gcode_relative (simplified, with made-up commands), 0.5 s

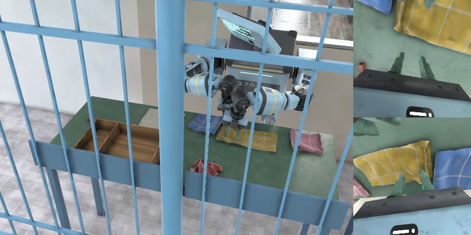R 456 -83 86, 1 14 -99, -3 -99 -14, 38. L 568 -60 84, -1 -12 -99, -1 99 -12, 40. Base. Camera 1980 75 1170, -79 -23 -58, -28 96 0

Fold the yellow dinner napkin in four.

T1 G91 G1 X-10.2 Y32.4 Z-1.7 A-1.7 B-0.2 C-0.1 S43.3
T2 G91 G1 X-11.1 Y34.2 Z-1.5 A0.9 B0.1 C-0.1 S43.8
M100 (base) 0.2 -0.3 0.0
